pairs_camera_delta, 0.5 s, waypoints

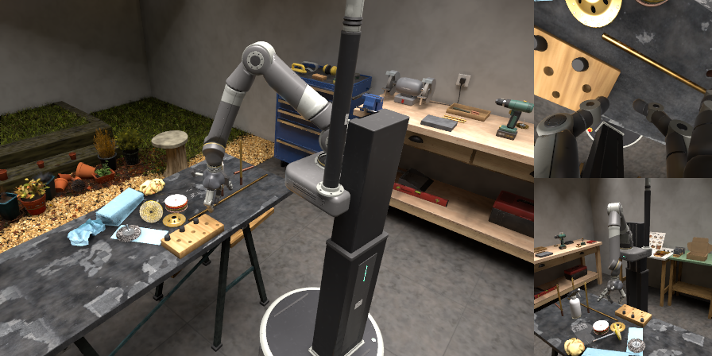R -231 112 1630, -8 84 54, 27 -50 82, 36, tips 0 -33 176, 30 121 160, 0 26 177, -30 123 157. Base. Camera 1024, 3 -86 -51

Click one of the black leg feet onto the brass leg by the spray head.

position x=-68 y=+33 z=-45 rotation rx=-1.0 ry=-4.1 rz=-14.2 grip=+1 thumb thumb_x=+0 thumb_y=+1 thumb_z=+0 index index_x=+0 index_y=+5 index_z=-4 middle middle_x=+0 middle_y=+3 middle_z=+1 ring ring_x=+0 ring_y=+1 ring_z=+0 | base forward=+0 left=+0 turn_left=+0.0
